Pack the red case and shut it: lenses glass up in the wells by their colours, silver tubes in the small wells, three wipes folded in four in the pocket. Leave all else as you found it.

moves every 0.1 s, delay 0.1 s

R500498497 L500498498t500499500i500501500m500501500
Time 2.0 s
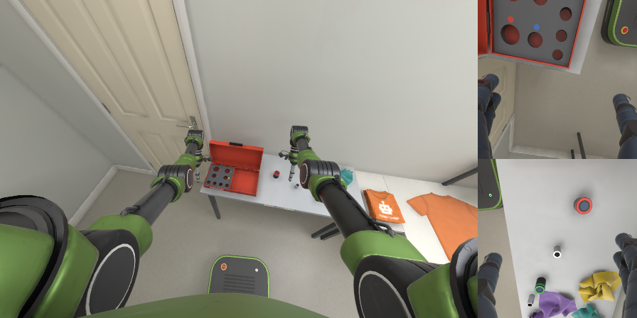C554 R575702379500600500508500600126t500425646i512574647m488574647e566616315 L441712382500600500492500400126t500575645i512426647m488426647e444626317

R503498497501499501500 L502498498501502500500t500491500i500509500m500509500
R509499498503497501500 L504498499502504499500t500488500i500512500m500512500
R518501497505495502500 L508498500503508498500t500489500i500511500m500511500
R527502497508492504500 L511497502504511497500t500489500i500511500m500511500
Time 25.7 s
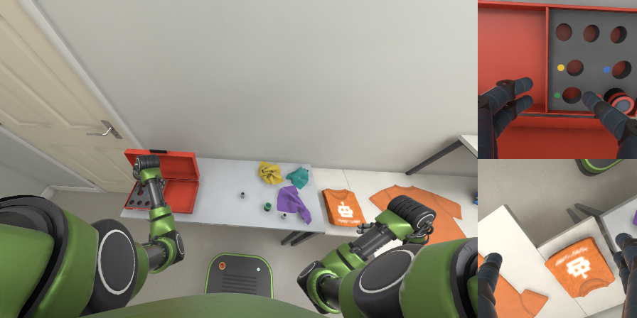C554 R635671281500600500413500550126t500425646i512574647m488574647e558657246 L388692348500600501401499513056t500538645i512464646m488464646e436656266

L552498486499505499500
L553499489500506499500
L554500492500507499500
L554500494500507499500
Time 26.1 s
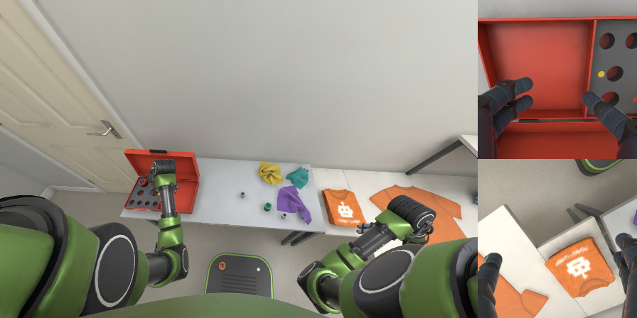C554 R635671281500600500413500550126t500425646i512574647m488574647e558657246 L407692344499600501402499520056t500538645i512464646m488464646e440657258

L553500494500507499500
L553501494500507499500
L554501494500507499500
L554501495499507499500
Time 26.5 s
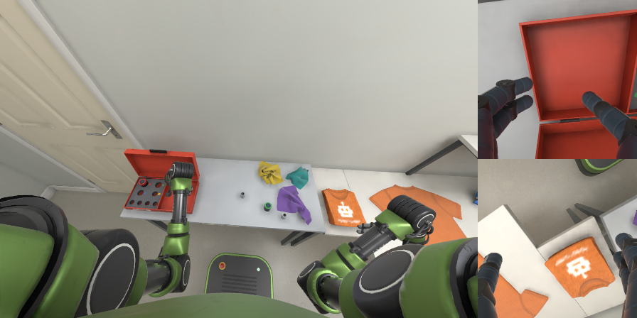C554 R635671281500600500413500550126t500425646i512574647m488574647e558657246 L426692342500600501404499528056t500538645i512464646m488464646e442657253

L554500495500507499500
L554500495500507499500
L553500494500507499500
L553500494500507499500
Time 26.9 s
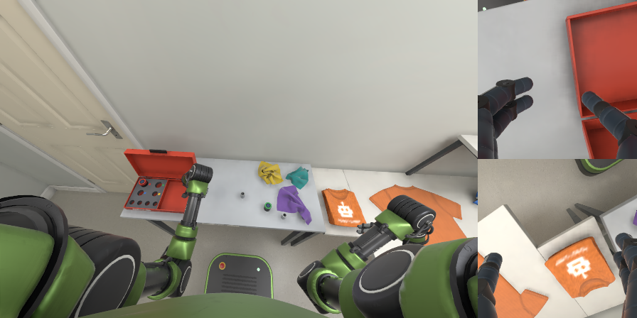C554 R635671281500600500413500550126t500425646i512574647m488574647e558657246 L444692341499600501407499536056t500538645i512464646m488464646e442657252

L554501495500507499500
L554501495499507499500
L554500495499507499500
L553500494500507499500
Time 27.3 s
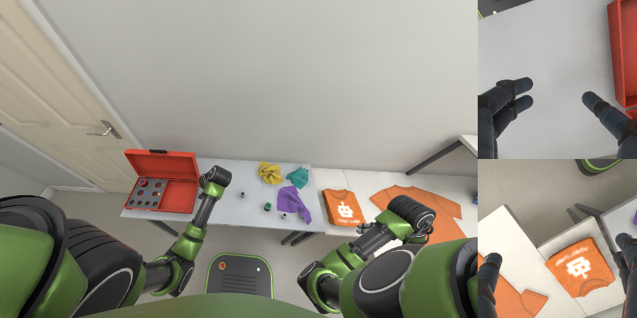C554 R635671281500600500413500550126t500425646i512574647m488574647e558657246 L466693339499600500410499545056t500538645i512464646m488464646e444657255

L553500495500507499500
L553500494500507499500
L554500495500507499500
L554501494500507499500
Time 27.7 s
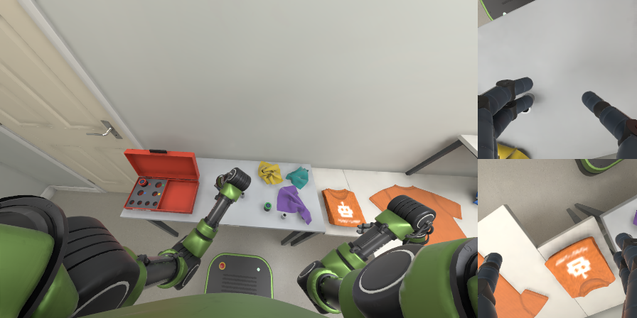C554 R642672278500600500413500549126t500425646i512574647m488574647e565657242 L492693333499600501414499552056t500538645i512464646m488464646e456657256

L554501494500508499500
L553501492500508499500
L552502491499508500500
L552503490500507500500
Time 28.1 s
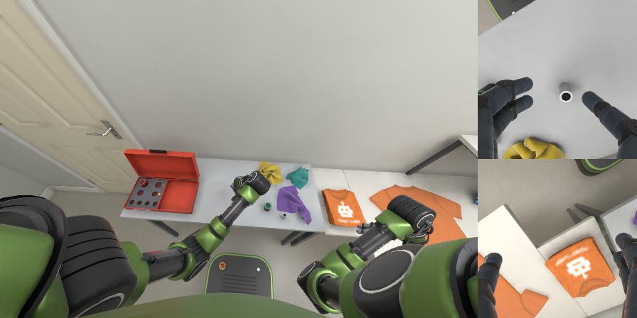C554 R642672278500600500413500549126t500425646i512574647m488574647e565657242 L511694331499600501420499560056t500538645i512464646m488464646e464655261

L552503490500507499500
L552504489500508499500
L552506489500508499500
L548514490500507499500
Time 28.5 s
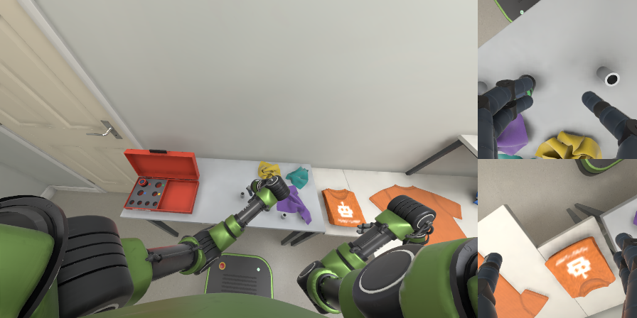C554 R642672278500600500413500549126t500425646i512574647m488574647e565657242 L530696327499600500426499567056t500538645i512464646m488464646e474652265

L541522491500506499500
L526530494
L512533496
L502529498
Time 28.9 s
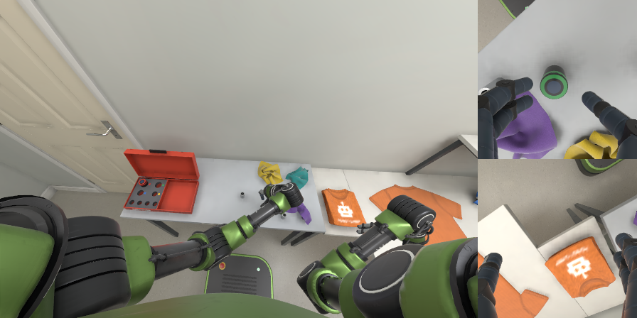C554 R642672278500600500413500549126t500425646i512574647m488574647e564657242 L542706325499600500430499571056t500538645i512464646m488464646e481649267

L499522499
L498512499
hold
hold
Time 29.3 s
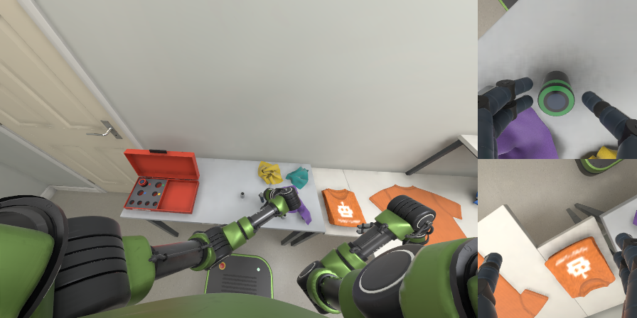C554 R642672278500600500413500549126t500425646i512574647m488574647e565657242 L542712325500600500430500571056t500538645i512464646m488464646e481649267

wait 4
L498499500
hold
hold
hold
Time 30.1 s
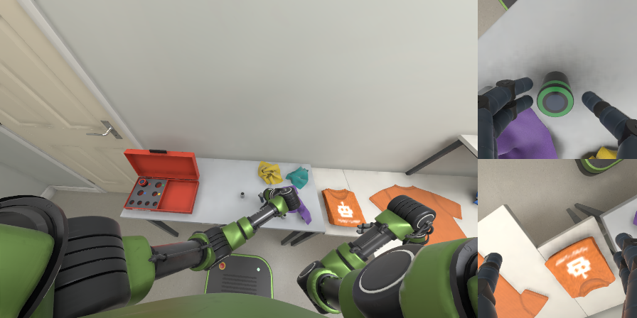C554 R642672278500600500413500549126t500425646i512574647m488574647e565657242 L541711325500600500430500571056t500538645i512464646m488464646e480650267

L498499497
L498499496
hold
hold
L499500499
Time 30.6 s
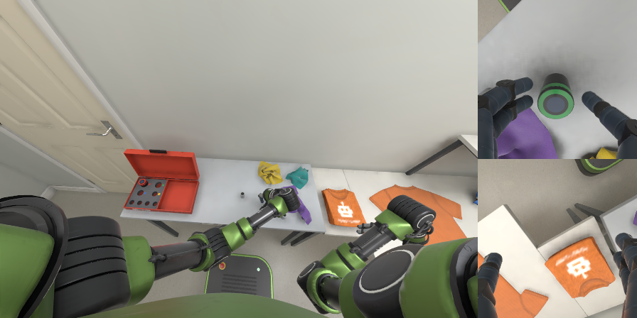C554 R642672278500600500413500549126t500425646i512574647m488574647e565657242 L541711324500600500430500571056t500538645i512464646m488464646e480650266

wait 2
Lt500496500i500504500m500504500
Lt500495500i500505500m500505500
hold
Lt500495500i500505500m500505500
Lt500496500i500504500m500505500
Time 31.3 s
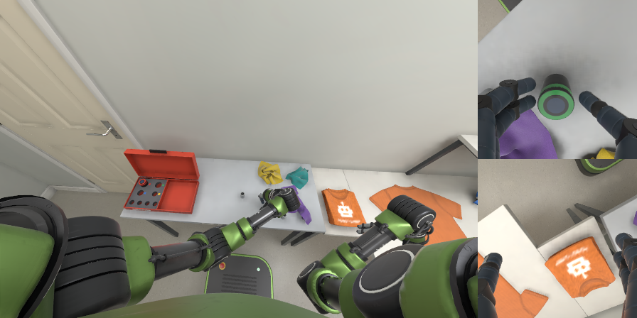C554 R642672278500600500413500549126t500425646i512574647m488574647e565657242 L541712324500600500430500571047t500533645i512468646m488469646e480650266

Lt500496500i500504500m500505500
Lt500496500i500504500m500505500
Lt500496500i500504500m500505500
Lt500496500i500504500m500504500
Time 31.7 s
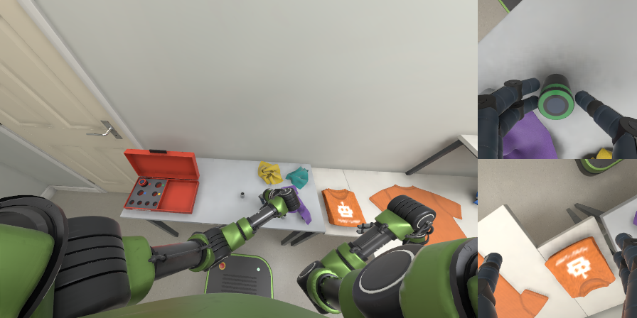C554 R642672278500600500413500549126t500425646i512574647m488574647e565657242 L541712324500600500430500571037t500528645i512473646m488474646e480650266

Lt500496500i500504500m500504500
Lt500496500i500504500m500505500
Lt500501500i500504500m500499500
Lt500497499i500502499m500503499
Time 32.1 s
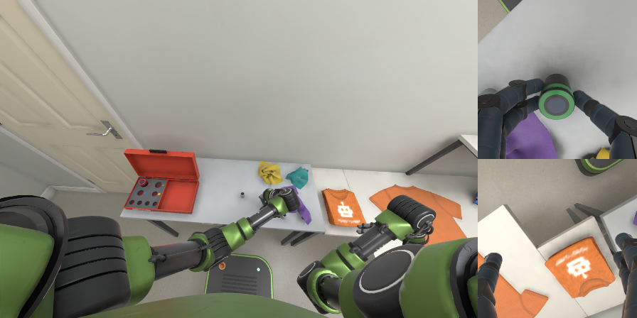C554 R642672278500600500413500549126t500425646i512574647m488574647e565657242 L541712324500600500430500571031t500525645i512477647m488477647e480650266

Lt500489497i500507498m500508497
Lt500482494i500511497m500513496
Lt500487496i500509498m500510497
Li500510497m500511497
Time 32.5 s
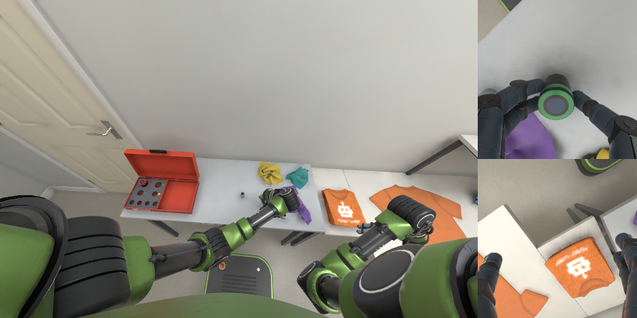C554 R642672278500600500413500549126t500425646i512574647m488574647e565657242 L541712324500600500430500571028t500523645i512477646m488477646e480650266

Lt500488496m500512497
L499498499t500487496
L499491499i500511497
L498483499t500486496
L497471500m500513496
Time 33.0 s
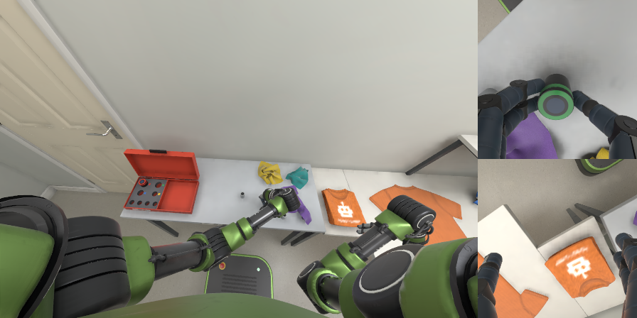C554 R642672278500600500413500549126t500425646i512574647m488574647e565657242 L541711324500600500430500571028t500523645i512478646m488478646e480650266

L493463500500499500500t500486495i500512496
L480464503500497500500t500484494i500513496m500515495
L465471506500494500500t500482494i500514496m500516495
L453481509500493500500t500483494
